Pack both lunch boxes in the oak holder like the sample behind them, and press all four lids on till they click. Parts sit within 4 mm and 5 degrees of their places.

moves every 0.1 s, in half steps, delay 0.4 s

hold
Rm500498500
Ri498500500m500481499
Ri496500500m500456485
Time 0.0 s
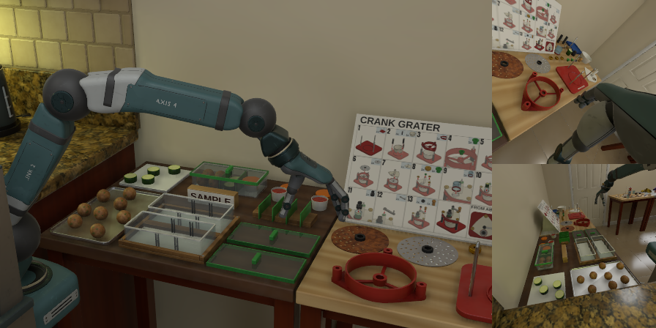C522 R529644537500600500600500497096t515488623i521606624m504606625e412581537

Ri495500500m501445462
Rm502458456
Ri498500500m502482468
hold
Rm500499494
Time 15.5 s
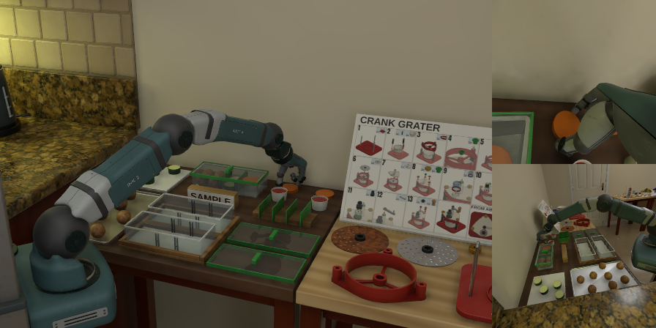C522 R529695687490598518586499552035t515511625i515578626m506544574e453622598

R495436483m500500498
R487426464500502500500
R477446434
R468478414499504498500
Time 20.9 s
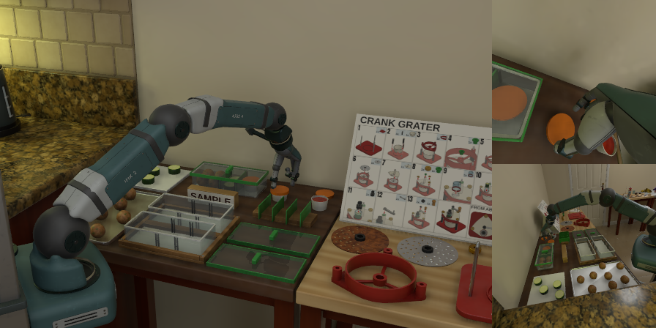C522 R523687671481597486572523566042t515508625i515586625m506544574e452617595

hold
hold
Rt500503500i500495500
hold
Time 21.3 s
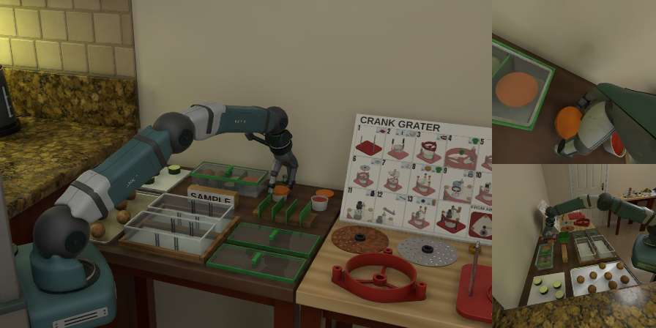C522 R521692670479595479567530568042t515507625i515586625m506544574e453621596

Ri500495500
Rt500503500i500495500
Ri500495500
Rt500503500i500495500
Rt500503500i500495500
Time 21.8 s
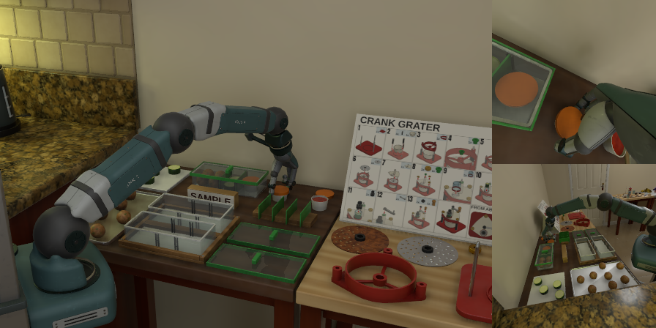C522 R521692670479595479567530568038t515510625i515582625m506544574e453621596

Rt500504500i500495500
Rt500502500i500498500
Rt501506499i501495499m500500498
Rt501507499i501493499m500500497
Rt501509499i501491499m500500497
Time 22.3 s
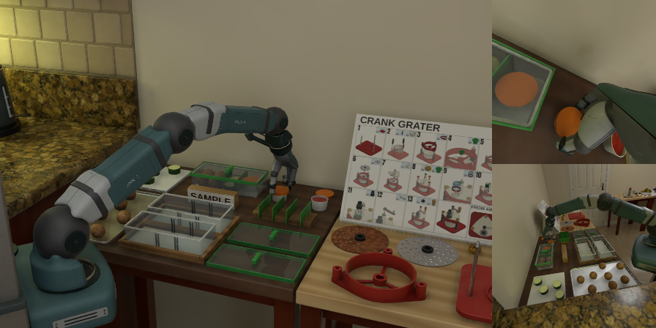C522 R521692670479596479567530568032t515512625i515576626m506544574e453621596

R500488500m500500497
R500470500m500500497
R500442500500498500500m500500497
R499414498
R486406488495484498500m500500497
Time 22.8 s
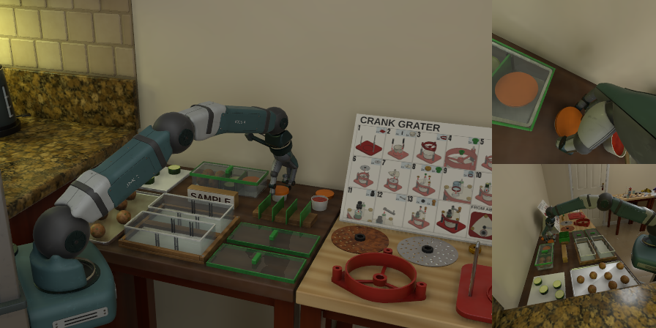C522 R521692670479595479567530568031t515514624i515575625m506544571e453621596

R463420470487460495500
R445446456481442495500m500500497
R436470447476434495500
R435488445477430497500m500501498
